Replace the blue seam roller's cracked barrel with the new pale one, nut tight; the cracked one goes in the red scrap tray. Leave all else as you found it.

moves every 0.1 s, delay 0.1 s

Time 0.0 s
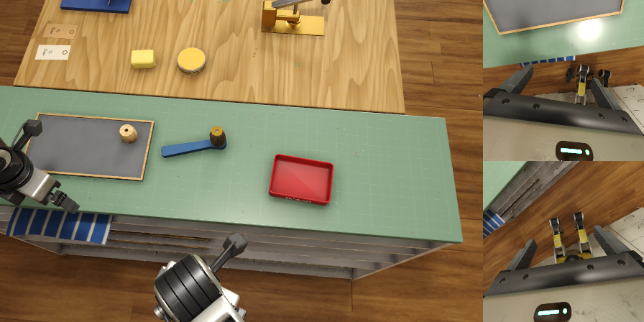C566 R485667262500600500590500455110e527626205 L404681312500600500590500456110e356642260

hold
B504500503
B516500510
B531501519
B544501527
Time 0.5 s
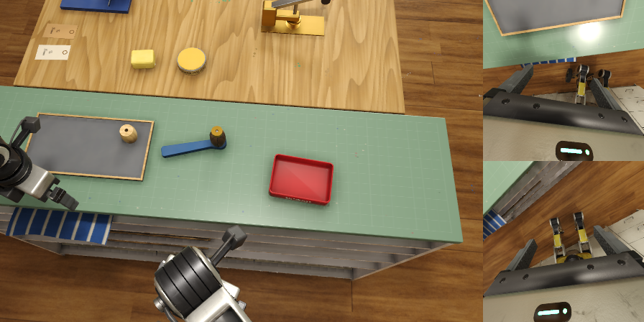C566 R485666266500600500590500457110e528626208 L403681314500600500591500458110e356642262

B552501533
L499500500 B556502536
B556502536
B551502532
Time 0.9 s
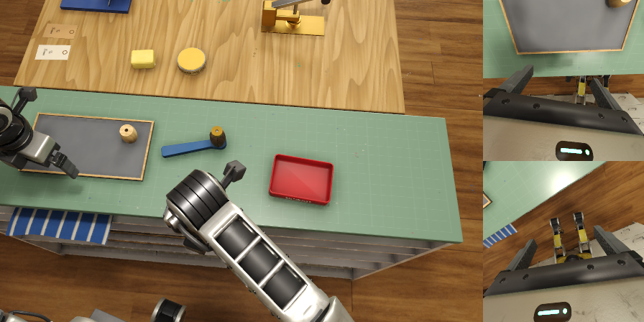C566 R486667291500600500594500467110e534626236 L399681331500600500594500467110e358642273

B541501526
B528500518
L501499499 B513500509
hold
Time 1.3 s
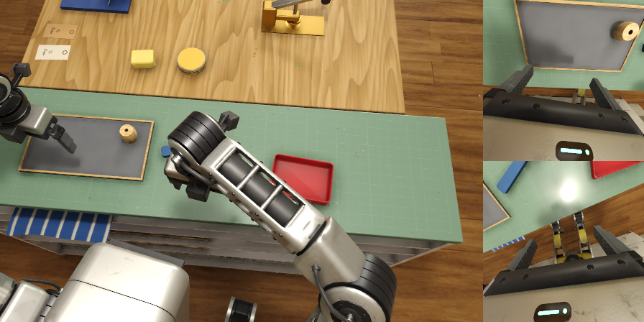C566 R486667309500600500596500474110e538626260 L396682343500600500597500474110e358642282

hold
hold
hold
hold
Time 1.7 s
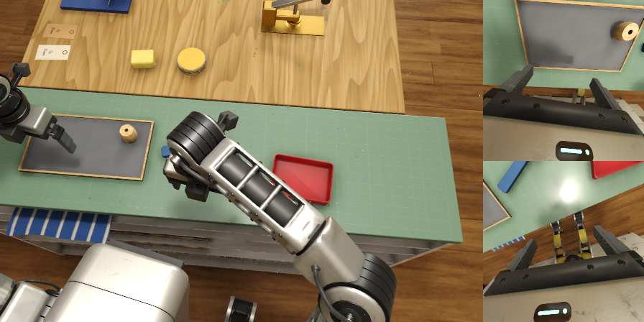C566 R485667309500600500596500474110e538626261 L396681342500600500597500474110e358642283

hold
R500498500 L500497500
R500492500e500492500 L500492500e500492500
R500484500e500483500 L500485500e500484500
R500478500e500479500 L500479500e500479500
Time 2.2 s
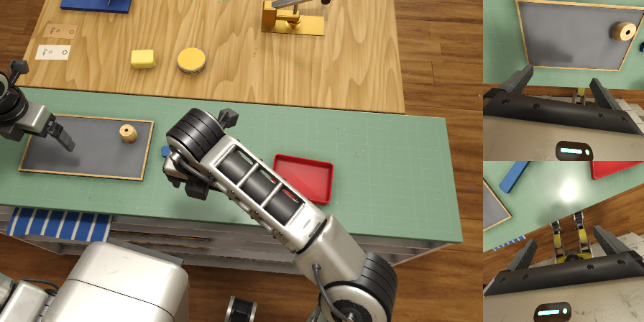C566 R485664309500600500596500474110e538625261 L396679342500600500596500474110e359641283

R500474500e499479500 L500474500e502477500
R500476500e499479500 L500476500e501478500
R500479500e499479500 L500478500e500479500
R499481500e500480500 L500480500e500480500
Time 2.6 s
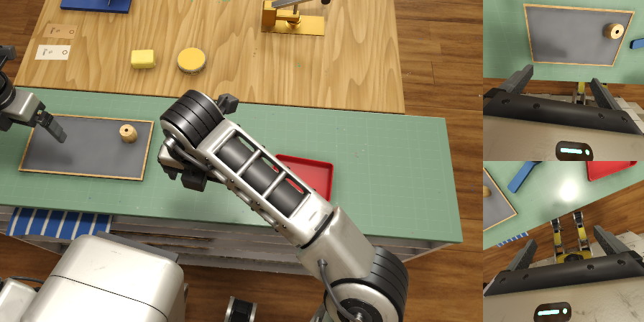C566 R486653309500600500596500474110e537615261 L396668342500600500596500474110e359631283

R500481500e500480500 L500481500e500480500
R500480500e500480500 L500481500e500480500
R500480500e500480500 L500480500e500480500
R500481500e500480500 L500480500e500480500
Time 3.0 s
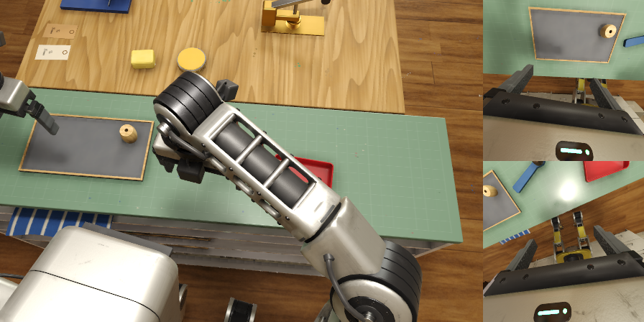C566 R485643309500600500596500474110e537604261 L396658342500600500597500474110e359620283

R500481500e500480500 L500481500e500480500
R500484500e501481500 L500484500e499482500
R500491500e502485501 L500491500e498487501
R500497500
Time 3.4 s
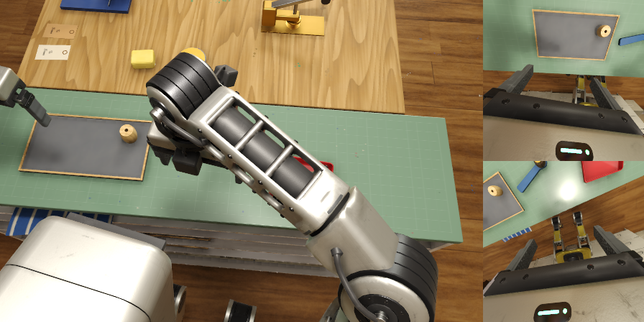C566 R485637309500600500596500474110e537598261 L396651342500600500597500474110e359613283

hold
hold
L500498500
hold
